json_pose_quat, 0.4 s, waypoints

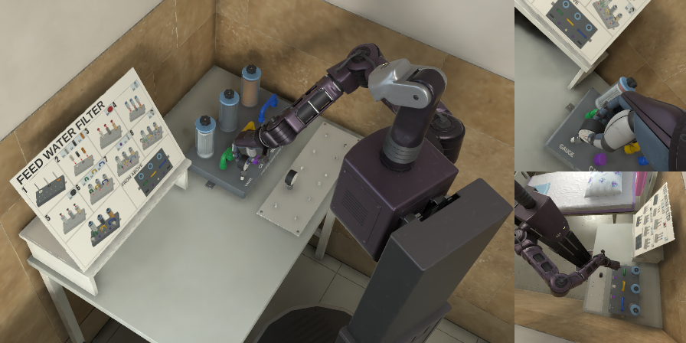R 482 30 124, 0 0 -100, 91 41 0, 16, tips 13 24 105, 20 52 106, 5 53 105, -8 35 47, -18 35 43. Base. Camera -347 673 1475, 46 -39 -80, -57 -82 7
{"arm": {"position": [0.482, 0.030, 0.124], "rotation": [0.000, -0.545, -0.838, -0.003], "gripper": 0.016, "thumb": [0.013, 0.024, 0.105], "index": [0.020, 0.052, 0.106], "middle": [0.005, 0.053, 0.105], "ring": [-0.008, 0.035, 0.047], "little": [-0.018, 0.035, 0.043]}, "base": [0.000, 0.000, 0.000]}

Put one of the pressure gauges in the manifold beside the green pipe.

{"arm": {"position": [0.482, 0.030, 0.110], "rotation": [0.000, -0.563, -0.826, -0.012], "gripper": 0.001, "thumb": [0.013, 0.037, 0.101], "index": [0.019, 0.044, 0.104], "middle": [0.005, 0.048, 0.103], "ring": [-0.009, 0.036, 0.047]}}
